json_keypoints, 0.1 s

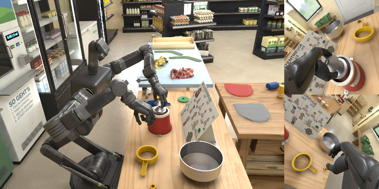R 460 -361 301, 0 0 -100, 99 17 0, 26, tips 15 26 124, 24 67 126, 6 67 125, -10 40 66, -21 39 60. L 477 16 180, 7 -7 -99, -73 67 -10, 44, tips 15 -17 124, 24 -80 125, 6 -73 124, -10 -43 56, -22 -42 51. Base. Camera 664 -1227 922, -21 86 -47, 98 21 -4
{"right": {"points": [459.5, -361.6, 420.7, 436.9, -364.9, 300.7, 482.2, -357.1, 300.7], "thumb": [15.2, 26.2, 124.1], "index": [23.7, 67.3, 125.5], "middle": [6.5, 66.9, 125.0], "ring": [-9.6, 40.4, 66.1], "little": [-21.0, 38.9, 59.9]}, "left": {"points": [468.0, 24.7, 299.4, 453.5, 37.9, 176.8, 500.5, -5.2, 183.3], "thumb": [15.2, -17.4, 124.2], "index": [23.8, -79.6, 125.4], "middle": [6.4, -73.5, 124.4], "ring": [-10.1, -43.4, 55.6], "little": [-21.9, -41.8, 51.1]}, "base": [0.0, 0.0, 0.000]}

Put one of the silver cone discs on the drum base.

{"right": {"points": [459.4, -361.7, 420.7, 436.8, -365.1, 300.7, 482.1, -357.2, 300.7], "thumb": [15.1, 25.5, 124.3], "index": [23.5, 68.0, 125.4], "middle": [6.5, 67.0, 125.0], "ring": [-9.7, 40.5, 65.8], "little": [-21.2, 39.3, 59.5]}, "left": {"points": [468.3, 24.5, 296.3, 459.2, 32.7, 174.4, 495.4, -0.4, 179.5], "thumb": [17.2, -28.2, 123.1], "index": [22.8, -70.4, 124.9], "middle": [6.4, -72.4, 124.2], "ring": [-10.4, -42.9, 55.8], "little": [-21.5, -41.8, 51.1]}}
